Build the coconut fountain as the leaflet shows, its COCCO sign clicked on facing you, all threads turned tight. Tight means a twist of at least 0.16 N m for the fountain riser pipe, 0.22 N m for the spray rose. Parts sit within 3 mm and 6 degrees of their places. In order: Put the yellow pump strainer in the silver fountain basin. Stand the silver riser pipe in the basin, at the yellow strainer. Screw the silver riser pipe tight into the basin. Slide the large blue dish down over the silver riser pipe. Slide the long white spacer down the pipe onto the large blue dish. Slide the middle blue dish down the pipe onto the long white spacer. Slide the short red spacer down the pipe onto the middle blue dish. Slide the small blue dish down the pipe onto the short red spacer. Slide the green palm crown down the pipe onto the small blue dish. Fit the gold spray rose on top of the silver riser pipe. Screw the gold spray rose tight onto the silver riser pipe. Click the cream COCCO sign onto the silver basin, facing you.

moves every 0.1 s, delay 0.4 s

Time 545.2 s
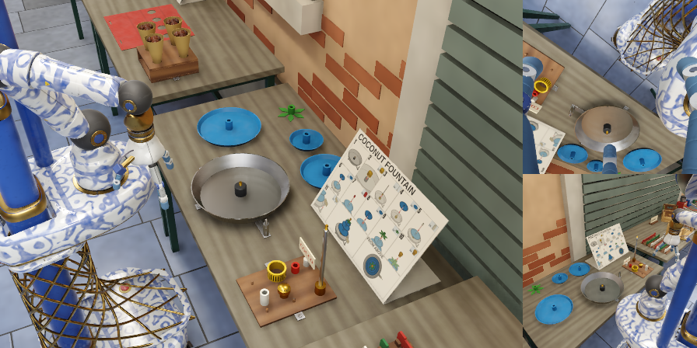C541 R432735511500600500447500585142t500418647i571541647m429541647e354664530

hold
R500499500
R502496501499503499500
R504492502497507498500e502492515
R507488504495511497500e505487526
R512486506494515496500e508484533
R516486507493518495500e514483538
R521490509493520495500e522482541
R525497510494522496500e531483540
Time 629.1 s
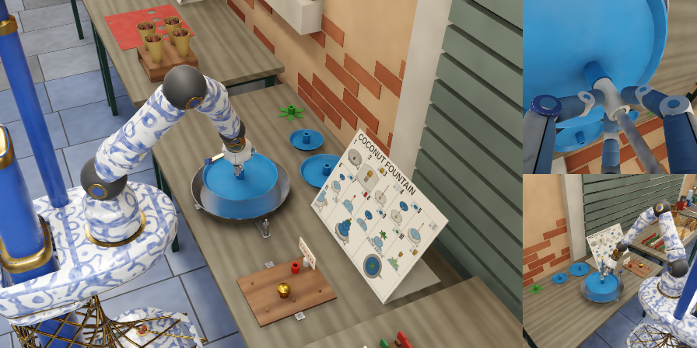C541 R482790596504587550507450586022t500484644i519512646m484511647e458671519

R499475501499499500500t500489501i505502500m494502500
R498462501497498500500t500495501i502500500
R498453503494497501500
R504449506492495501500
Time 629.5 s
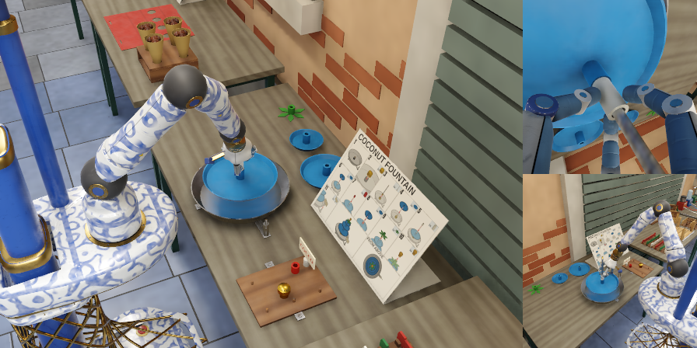C541 R482786596504587550507450586036t500475646i523515646m479513647e457670518

R512450508491496501500
R525459509494502500500
R535471510499509500500
R544485510502514500500
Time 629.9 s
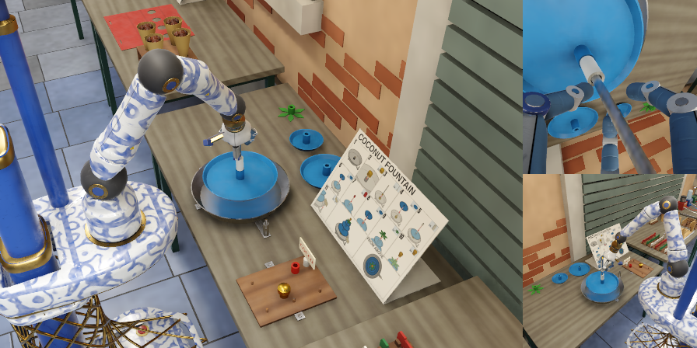C541 R483766598501591542502458591039t500472647i524514646m476514647e442660521

R550495510504515499500
R551504511504514498500
R551511510504514498500
R549518511504513498500
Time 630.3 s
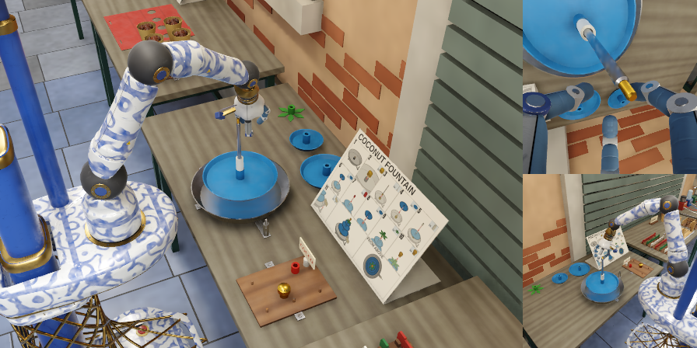C541 R499756602506592540516460590039t500472647i524514646m476514647e442661525

R546524512504513498500
R543529514503513498500
R539533514502513499500
R536537515501514499500
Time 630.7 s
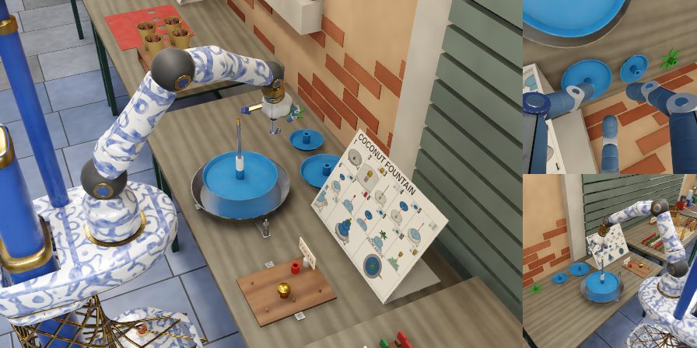C541 R521761607516589542532455583039t500472647i524514646m476514647e454669530

R533540515501514499500
R530542515500513499500
R527544515500512499500
R524543515500511499500
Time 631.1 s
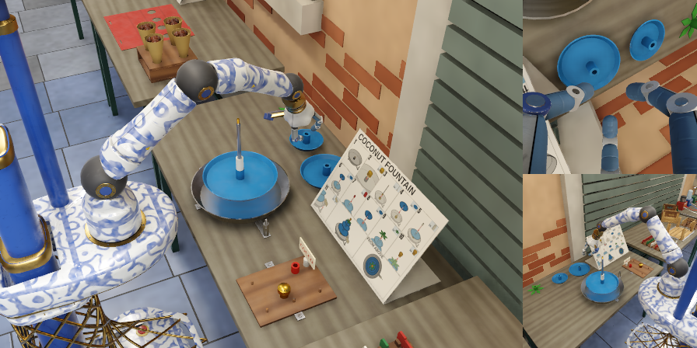C541 R538776613524589540548454575039t500472647i524514646m476514647e465682540

R520539513500509499500
R514529509500507498500
R509519506
R504510503501502499500
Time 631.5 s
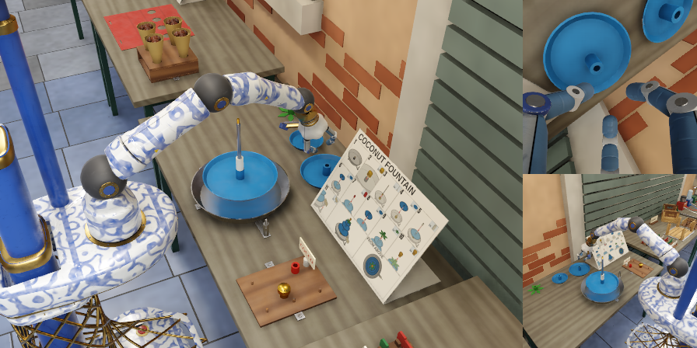C541 R549794619530589535560454566039t500472647i524514646m476514647e471700552

hold
hold
hold
R500510500
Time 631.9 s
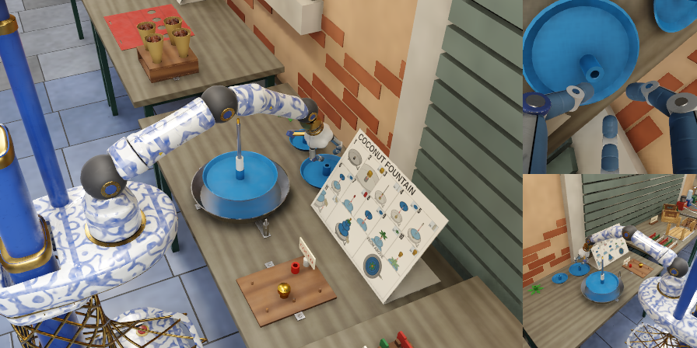C541 R553801621533588533563453562039t500472647i524514646m476514647e473710557

R501522499
R501529500
R500530500
R500526500
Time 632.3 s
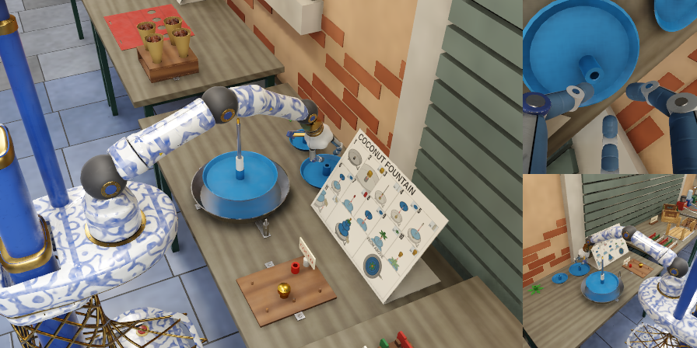C541 R552803621533588534563453562039t500472647i524514646m476514647e473711557

R500520500
R500510500
hold
hold
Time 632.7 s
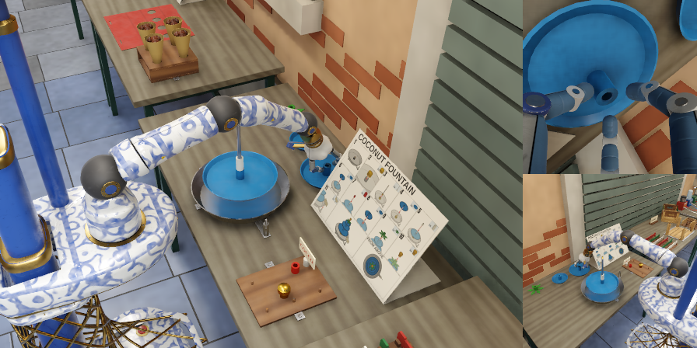C541 R553815621533588533563453562039t500472647i524514646m476514647e475719558

Rt500503500i498499500m502498500
R500500500499500500500t500505500i496498500m504497500
Rt500505500
Rt500505500i496498500m505498500
Rt500505500i496497500m505498500
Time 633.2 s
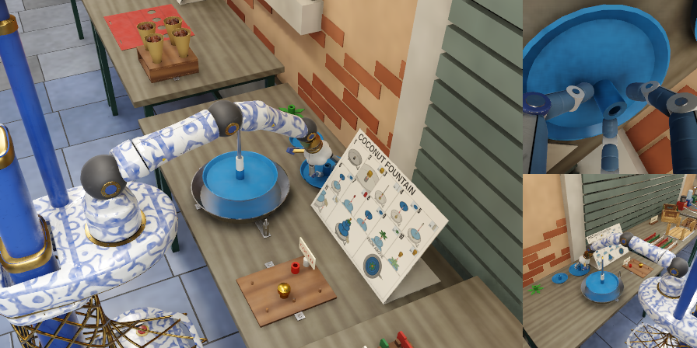C541 R553818621533588533563453562037t500474647i523514646m477513647e475721558

Rt500505500m505497500
Rt500501500i500499500m502499500
Rt500506497i492496496m508495495
Rt500512494i485491492m516491491
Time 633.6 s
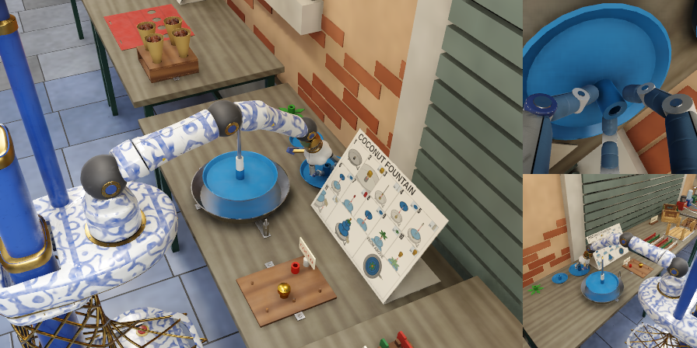C541 R553818621533588533563453563028t500479647i520512646m481511647e475721559

Rt500515492i481489489m519488488
R500498499t500514493
R500489499m518489490
R499477500m518490490
R497466500500499500500i482490491
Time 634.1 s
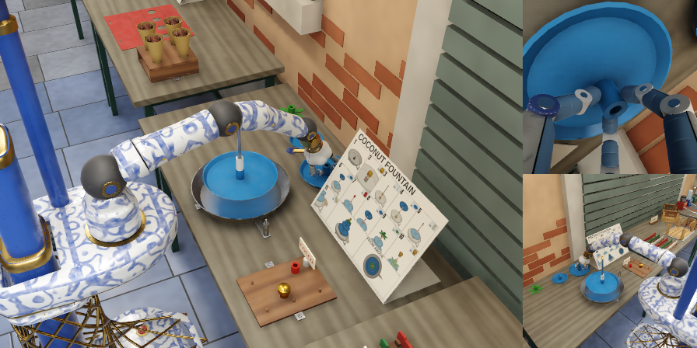C541 R553818621533589533563454563024t500481646i518511646m483510646e475721559

R494458499500498500500m519493491
R489453497500495501500
R484451496499492501500
R482451495498491501500
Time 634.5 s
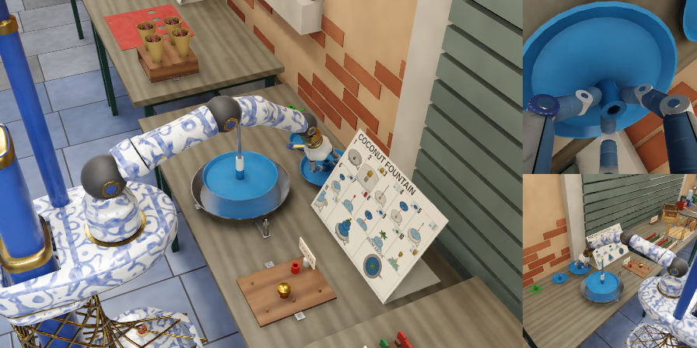C541 R552809621533589533562453563022t500482646i518510645m483508646e474714558

R480451495498491501500
R480451495499491502500
R479451494499491502500
R477452494498490501500
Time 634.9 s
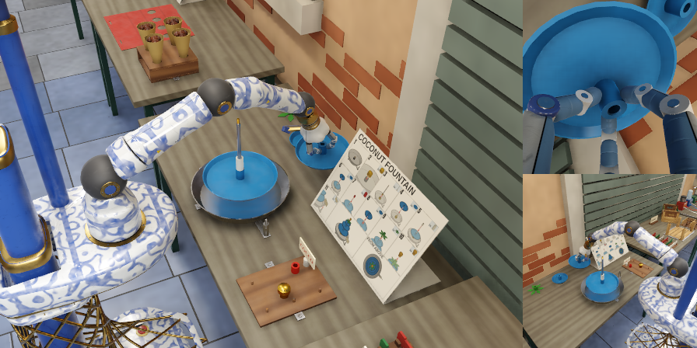C541 R545786619528589535555455570022t500482646i518510646m483508646e470697552

R476453493498489501500i482490490m519494490
R475454492498489502500
R473455491498490502500
R470457490499492501500
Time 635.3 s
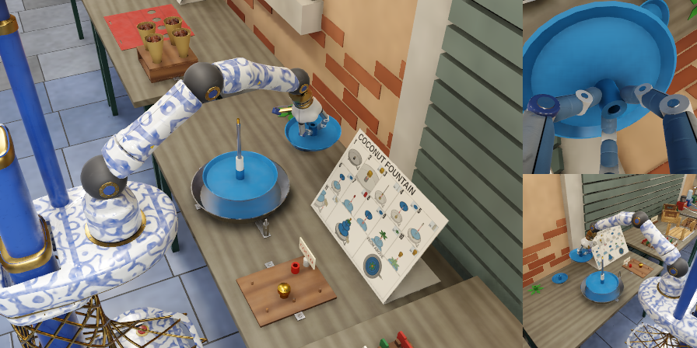C541 R535765617522590537545457578022t500482645i518510646m483508646e463683545

R468459489499493501500
R465463487498492501500
R463467485498491501500
R460471484498491502500
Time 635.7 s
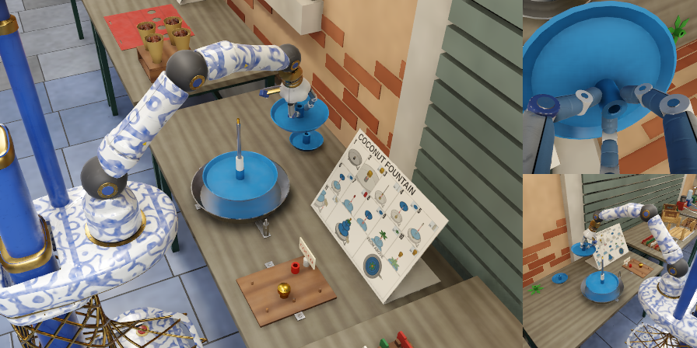C541 R524748614517591538535458584022t500482645i518510646m484509646e454671538

R457476482498491502500
R454484481498490501500
R453492480498490501500i481490490m519494491
R457505482498491501500
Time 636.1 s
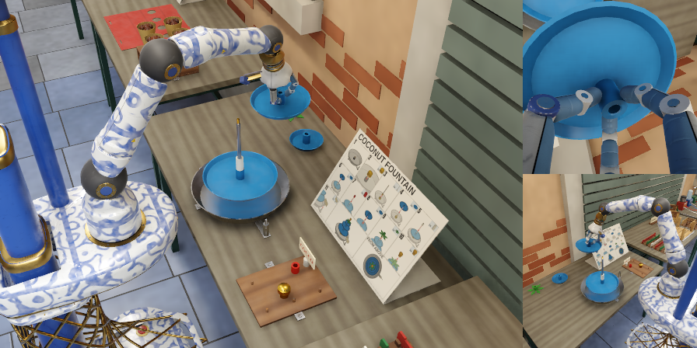C541 R508734608511592538525461589022t500482645i518510646m484509646e441661531

R464517484499493501500
R477521489499494501500
R489518494499496501500
R497511498499498501500
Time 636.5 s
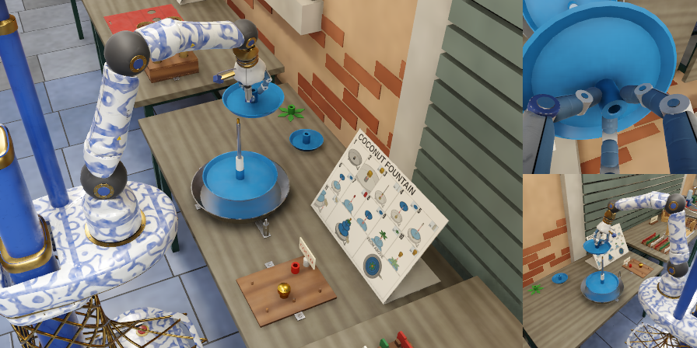C541 R489731600506593537513463592022t500482645i518510646m484509646e424654525

hold
hold
hold
R500500500
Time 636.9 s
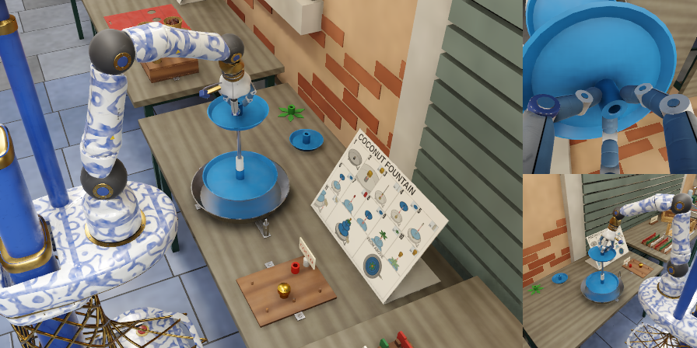C541 R482738596503593536507464593022t500482645i518510646m484509646e421653524

R500502500
R500504500
R500505500
R500505500
R500505500
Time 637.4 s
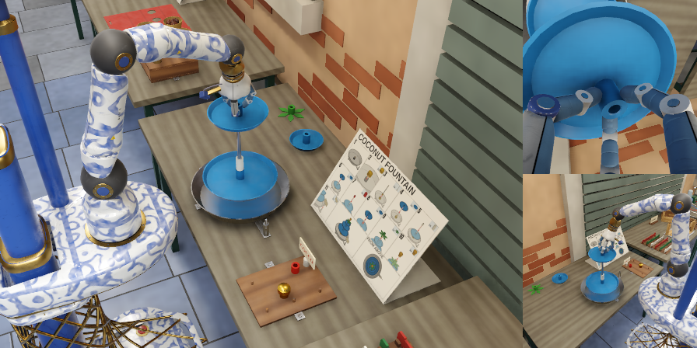C541 R482739597503593536507464593022t500482645i518510646m484509646e421653524

R500505500t500512495i480491490m519495491
R500505500499500500500
R500505499
R500505500
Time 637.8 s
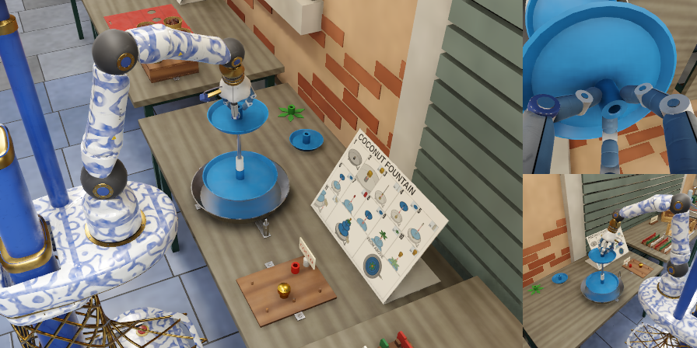C541 R482741597503593536507464593022t500482645i518510646m484509646e422653524

hold
hold
R500501499
R500507499
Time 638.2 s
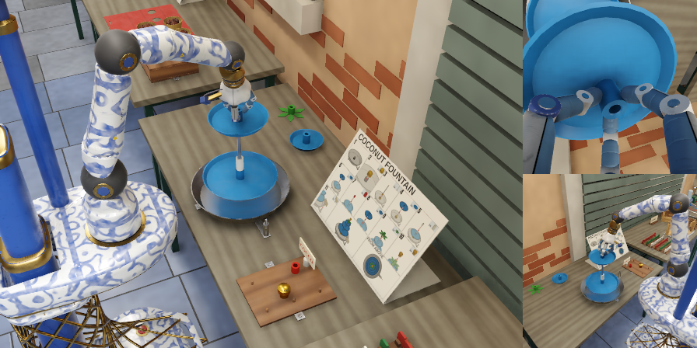C541 R482744597503594535507465593022t500482646i518511646m484510646e424653525

R500515500
R500525500503500500500
R500533499507500500500
R499540499511500500500
